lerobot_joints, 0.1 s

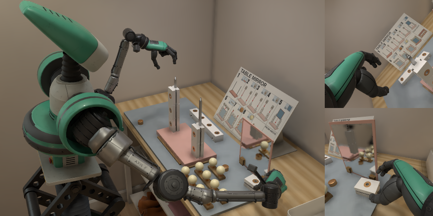R joints 47 37 -22 41 109 -60 -41, 630 -332 80, 7 69 -72, 96 16 25, 59, tips 15 10 124, 24 84 125, 6 84 125, -10 40 66, -21 39 60. L joints 38 20 14 120 36 -100 -16, 525 302 345, 35 1 -94, -89 33 -32, 64, tips 15 -7 124, 24 -86 125, 6 -87 125, -10 -40 66, -22 -39 59. Torso joints 265. Base. Camera -148 -1183 1026, 35 80 -49, 91 -41 -2
{"right_j1.pos": 47.2, "right_j2.pos": 37.2, "right_j3.pos": -22.4, "right_j4.pos": 40.6, "right_j5.pos": 109.2, "right_j6.pos": -59.8, "right_j7.pos": -40.9, "right_grip.pos": 62, "right_thumb_x.pos": 15.2, "right_thumb_y.pos": 9.7, "right_thumb_z.pos": 124.4, "right_index_x.pos": 23.6, "right_index_y.pos": 84.2, "right_index_z.pos": 125.4, "right_middle_x.pos": 6.4, "right_middle_y.pos": 84.2, "right_middle_z.pos": 125.0, "right_ring_x.pos": -9.8, "right_ring_y.pos": 40.3, "right_ring_z.pos": 66.0, "right_little_x.pos": -21.3, "right_little_y.pos": 38.9, "right_little_z.pos": 59.6, "left_j1.pos": 38.0, "left_j2.pos": 20.4, "left_j3.pos": 14.2, "left_j4.pos": 120.2, "left_j5.pos": 35.7, "left_j6.pos": -99.6, "left_j7.pos": -15.5, "left_grip.pos": 67, "left_thumb_x.pos": 15.2, "left_thumb_y.pos": -7.4, "left_thumb_z.pos": 124.4, "left_index_x.pos": 23.7, "left_index_y.pos": -86.1, "left_index_z.pos": 125.2, "left_middle_x.pos": 5.8, "left_middle_y.pos": -86.7, "left_middle_z.pos": 125.3, "left_ring_x.pos": -9.6, "left_ring_y.pos": -40.0, "left_ring_z.pos": 66.0, "left_little_x.pos": -21.6, "left_little_y.pos": -38.9, "left_little_z.pos": 59.3, "t1.pos": 265.1, "forward.pos": 0.0, "left.pos": 0.0, "turn_left.pos": 0.0}

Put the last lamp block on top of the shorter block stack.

{"right_j1.pos": 47.6, "right_j2.pos": 34.7, "right_j3.pos": -21.9, "right_j4.pos": 36.9, "right_j5.pos": 109.2, "right_j6.pos": -59.2, "right_j7.pos": -44.6, "right_grip.pos": 62, "right_thumb_x.pos": 15.1, "right_thumb_y.pos": 9.9, "right_thumb_z.pos": 124.5, "right_index_x.pos": 23.7, "right_index_y.pos": 83.9, "right_index_z.pos": 125.3, "right_middle_x.pos": 6.3, "right_middle_y.pos": 84.1, "right_middle_z.pos": 125.1, "right_ring_x.pos": -9.8, "right_ring_y.pos": 39.8, "right_ring_z.pos": 65.8, "right_little_x.pos": -21.1, "right_little_y.pos": 38.9, "right_little_z.pos": 59.9, "left_j1.pos": 38.0, "left_j2.pos": 20.4, "left_j3.pos": 14.2, "left_j4.pos": 120.2, "left_j5.pos": 35.7, "left_j6.pos": -99.6, "left_j7.pos": -15.5, "left_grip.pos": 67, "left_thumb_x.pos": 15.3, "left_thumb_y.pos": -7.5, "left_thumb_z.pos": 124.4, "left_index_x.pos": 23.6, "left_index_y.pos": -86.5, "left_index_z.pos": 125.2, "left_middle_x.pos": 5.8, "left_middle_y.pos": -86.8, "left_middle_z.pos": 125.3, "left_ring_x.pos": -9.7, "left_ring_y.pos": -40.3, "left_ring_z.pos": 65.9, "left_little_x.pos": -21.4, "left_little_y.pos": -38.8, "left_little_z.pos": 59.1, "t1.pos": 265.1, "forward.pos": 0.0, "left.pos": -0.1, "turn_left.pos": 0.0}
